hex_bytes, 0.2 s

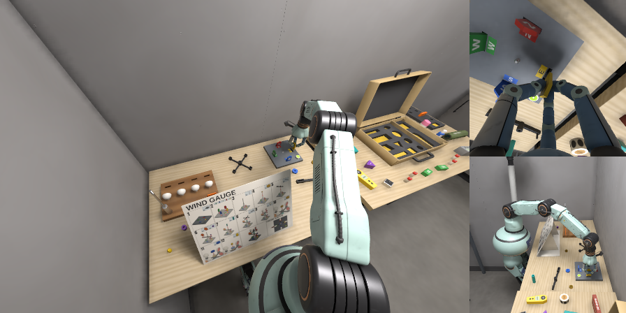R 367 705 657, 1 100 -1, 95 0 32, 2, tips 0 -11 147, 6 6 146, -6 6 145. Base. Camera 771, 0 78 62, 100 0 0

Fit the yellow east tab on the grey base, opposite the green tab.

80880A81B87E7EF800FFF800800800800800800800800800800800800
